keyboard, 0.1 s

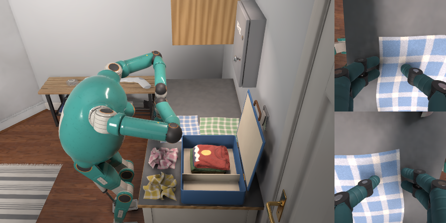R -78 1168 1347, 0 100 1, -100 0 -3, 34, tips 0 -26 145, 12 25 147, -12 25 147. L -82 1168 1500, -1 100 1, 100 1 2, 34, tips 0 26 145, 12 -25 146, -12 -25 146. Base. Camera 1187, -3 59 80, 100 4 0

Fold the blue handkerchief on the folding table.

-
